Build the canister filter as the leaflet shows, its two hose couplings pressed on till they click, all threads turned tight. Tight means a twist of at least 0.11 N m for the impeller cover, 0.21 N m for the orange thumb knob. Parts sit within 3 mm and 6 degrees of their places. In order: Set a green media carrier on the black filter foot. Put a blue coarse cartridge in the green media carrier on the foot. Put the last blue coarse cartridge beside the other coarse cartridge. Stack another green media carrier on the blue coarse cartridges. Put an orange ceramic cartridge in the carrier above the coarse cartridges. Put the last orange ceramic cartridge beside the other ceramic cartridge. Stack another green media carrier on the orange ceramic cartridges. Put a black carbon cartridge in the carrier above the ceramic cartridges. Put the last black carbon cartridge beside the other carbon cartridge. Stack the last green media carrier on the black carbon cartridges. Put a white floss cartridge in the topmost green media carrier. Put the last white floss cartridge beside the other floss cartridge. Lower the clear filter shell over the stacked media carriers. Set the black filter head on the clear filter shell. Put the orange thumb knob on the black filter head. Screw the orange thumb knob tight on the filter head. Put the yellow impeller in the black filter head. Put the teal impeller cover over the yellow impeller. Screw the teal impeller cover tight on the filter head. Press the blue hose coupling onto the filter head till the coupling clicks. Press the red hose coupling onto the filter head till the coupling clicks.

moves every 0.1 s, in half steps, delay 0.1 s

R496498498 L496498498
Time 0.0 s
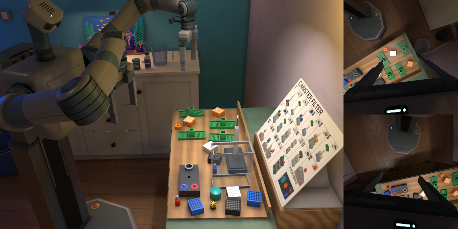C531 R449650506500600500540500591128e440589422 L514651613500600500540500592128e454588674

hold
L496498500
hold
L494498502498498500500
R498500500 L494498504498496500500
L492500504496496500500
L492500504496496500500e494506506
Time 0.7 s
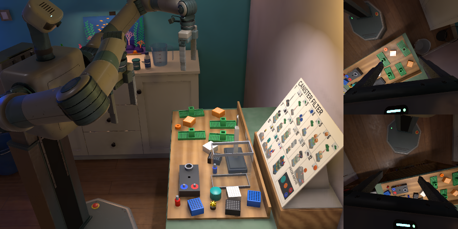C531 R449650506500600500540500591128e440589422 L514651614500600499540501592128e454589675

L490500505496494500500e492508508
L490500505494494500500e490508509
L488502505494492502500e491514511
L488504507492492502500e491520512
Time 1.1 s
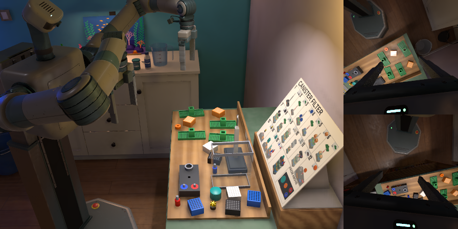C531 R449650506500600500540500591128e440589422 L512651615500600496536504593128e452591677

L488504505492492502500e491522512
L488504505492492502500e491526514
L486506503490492503500e493528512
L486508501490492503500e491530514
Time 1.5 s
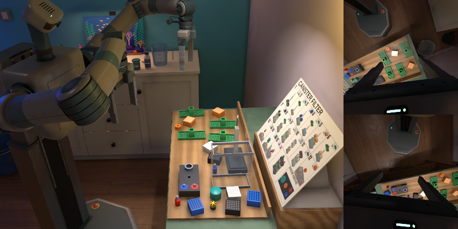C531 R449650506500600500540500591128e440589422 L511652616498600491532509594128e450595679

L486508499490492503500e493532512
L486508495488492503500e493534512
L486510493488492505500e497540512
L485510489488494505500e501540510
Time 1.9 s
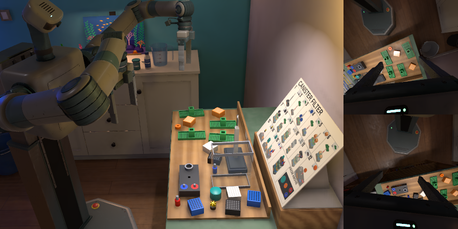C531 R449650506500600500540500591128e440589422 L509654616497599485527516595128e448601682

L485510485488494505500e504544508
L487510481486496505500e506546506
L487510477486496507500e508548506
L489510475486496507500e514550501
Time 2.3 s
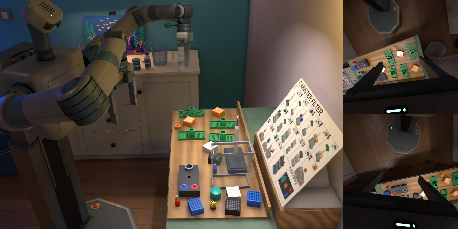C531 R449650506500600500540500591128e440589422 L507656614495597477523524594128e448608684

L488508469486498507500e518550499
L488506465486500507500e522554497
L490504460486500507500e528552493
L490502456488500507500e529552488
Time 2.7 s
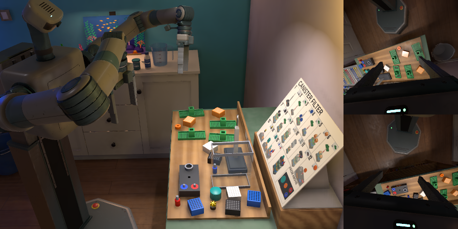C531 R449650506500600500540500591128e440589422 L506658609492595469520532593128e450616684

L492500452488502505500e533548486
L491498448488504505500e535548482
Re502502502 L491494446488506505500e541540478
L491490444490506507500e545536478
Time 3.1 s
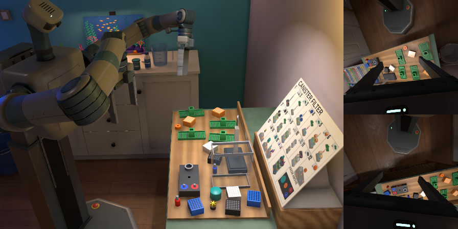C531 R449650506500600500540500591128e440589422 L505658601488592462520540590128e455624682

L489488440492508506500e551530471
Re500500500 L489482435494510504500e554522467
L489482438494510502500e552512465
L489478440496510502500e550506467
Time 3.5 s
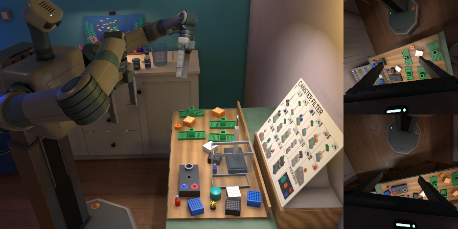C531 R449650506500600500540500591128e440589422 L504657592484589458522545587128e463629678

L487476443498510502500e550504463
L487474443500510502500e552496461
L485472443500512500500e552490459
L485470445502512500500e550482459
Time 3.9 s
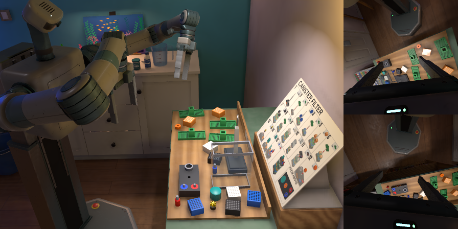C531 R449650506500600500540500591128e440589422 L502653581480588458527546584128e471629672

Re500502500 L485468449504510498500e546476460
L484466453506510498500e542468458
L484466455508510498500e540462460
L482464459508508496500e538460458
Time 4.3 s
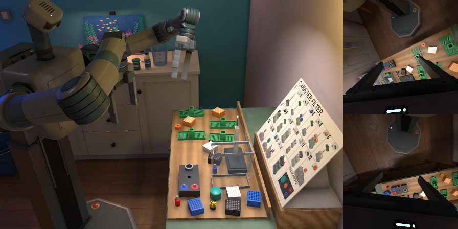C531 R449650506500600500540500591128e440589422 L500649572477589461533544583128e479625665

L482464461510508495500e534456460
L482464465510508493500e530452460
L482464469512506493500e526448463
L483464473512506493500e522446463
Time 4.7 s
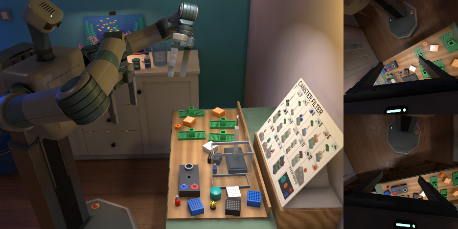C531 R449650506500600500540500591128e440589422 L498643565478592468538539584128e485618658

L483466475512504493500e518446465
L485466479512504491500e514442465
L485466483514502491500e510440467
L485468485514502491500e506440470
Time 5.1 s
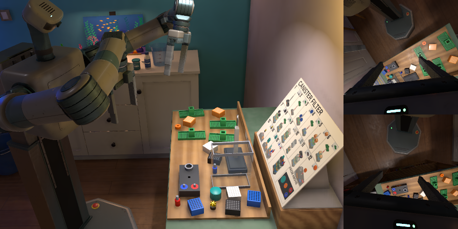C531 R449650506500600500540500591128e440588422 L495638561480595474542532585128e489608652

L485468487514500491500e503442472
L488468491514500491500e499444476
L488470493512498491500e497446476
L488472495512498491500e495448478
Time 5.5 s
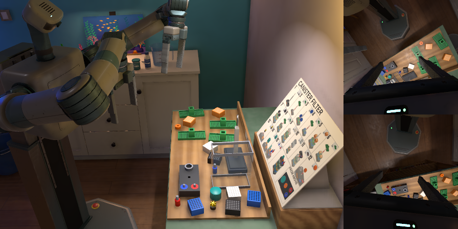C531 R449650506500600500540500591128e440589422 L493632559486598483544521587128e489597647

L488472497512498491500e493450480
L488474499512498491500e491452480
L490476499510498491500e489454483
L490478499510498491500e489458485
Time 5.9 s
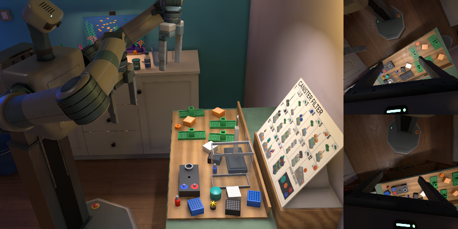C531 R449650506500600500540500591128e440589422 L492627558491599490544513589128e488588644

L492478500508496492500e489462487
L492480500508496494500e489466487
L492482502508496494500e489470489
L492484500508498494500e491472488
